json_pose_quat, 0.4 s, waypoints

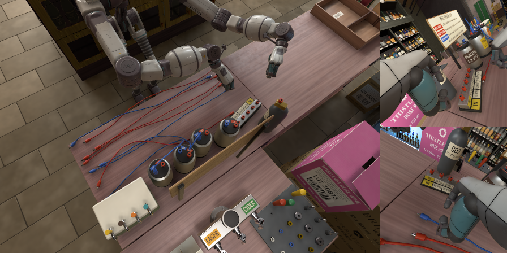R 750 242 89, -1 14 -99, 100 4 0, 11, tips 25 36 133, 26 80 135, 9 55 93. L 888 428 195, 31 -35 -88, -57 67 -47, 10, tips 24 -36 133, 26 -80 135, 8 -54 93. Base. Camera 1223 -412 1184, -31 27 -91, 58 81 4
{"right": {"position": [0.750, 0.242, 0.089], "rotation": [0.050, -0.692, -0.718, -0.048], "gripper": 0.011, "thumb": [0.025, 0.036, 0.133], "index": [0.026, 0.080, 0.135], "middle": [0.009, 0.055, 0.093]}, "left": {"position": [0.888, 0.428, 0.195], "rotation": [0.085, -0.335, 0.911, -0.225], "gripper": 0.010, "thumb": [0.024, -0.036, 0.133], "index": [0.026, -0.080, 0.135], "middle": [0.008, -0.054, 0.093]}, "base": [0.000, 0.000, 0.000]}

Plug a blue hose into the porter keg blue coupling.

{"right": {"position": [0.749, 0.256, 0.001], "rotation": [0.099, -0.705, -0.702, -0.004]}, "left": {"position": [0.887, 0.428, 0.195], "thumb": [0.024, -0.037, 0.133]}}
